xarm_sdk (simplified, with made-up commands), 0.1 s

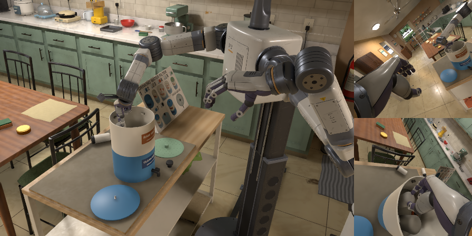R 566 -168 1091, 0 0 -100, 6 -100 0, 12, tips 13 28 124, 15 66 125, 7 44 69, -10 41 61, -21 40 55. L 392 429 1434, 30 -28 -91, -66 63 -41, 50, tips 15 -14 125, 21 -79 125, 4 -79 125, -13 -80 121, -27 -82 110. Base. Camera 718 1021 1776, -29 -82 -49, -95 31 3
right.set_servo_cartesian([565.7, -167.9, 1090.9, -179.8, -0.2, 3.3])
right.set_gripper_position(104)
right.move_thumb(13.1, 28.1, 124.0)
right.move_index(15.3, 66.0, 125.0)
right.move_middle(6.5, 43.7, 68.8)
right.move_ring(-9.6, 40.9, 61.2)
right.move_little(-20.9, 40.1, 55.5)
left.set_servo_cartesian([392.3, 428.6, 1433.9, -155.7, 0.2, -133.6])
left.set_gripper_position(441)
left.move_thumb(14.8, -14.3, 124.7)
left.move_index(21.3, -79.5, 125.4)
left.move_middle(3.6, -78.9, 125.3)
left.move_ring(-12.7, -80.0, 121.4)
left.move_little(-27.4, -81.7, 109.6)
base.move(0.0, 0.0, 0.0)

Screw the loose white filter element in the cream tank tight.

right.set_servo_cartesian([567.7, -167.8, 1086.9, -180.3, -0.3, -23.7])
right.set_gripper_position(0)
right.move_thumb(17.1, 34.8, 123.0)
right.move_index(15.8, 59.3, 123.3)
right.move_middle(6.5, 43.8, 69.2)
right.move_ring(-9.6, 40.8, 61.1)
right.move_little(-20.6, 40.2, 55.7)
left.set_servo_cartesian([394.3, 428.4, 1433.1, -155.8, 0.1, -133.6])
left.move_thumb(14.7, -14.4, 124.7)
left.move_index(21.3, -79.4, 125.4)
left.move_middle(3.7, -78.6, 125.3)
left.move_ring(-12.6, -80.0, 121.6)
left.move_little(-27.5, -81.8, 109.5)
base.move(-0.2, 0.0, 0.0)
